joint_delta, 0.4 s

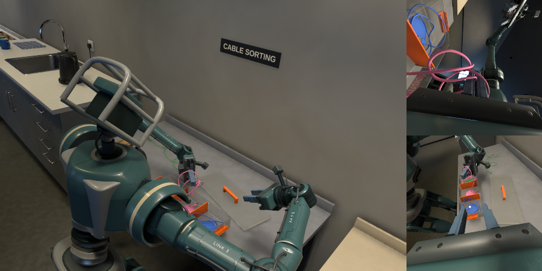R joints 64 81 -57 102 -38 78 -73, 401 -276 246, 0 85 -53, 100 0 1, 35. L joints 91 29 -121 90 15 66 -34, 362 -26 174, -54 -84 -1, -1 -1 100, 2. Torso joints 360. Base. Camera -323 -706 917, 64 60 -48, 71 -70 7

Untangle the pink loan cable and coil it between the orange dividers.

R502500501499500502503500 L574473430543410397539498 T498 B500500500
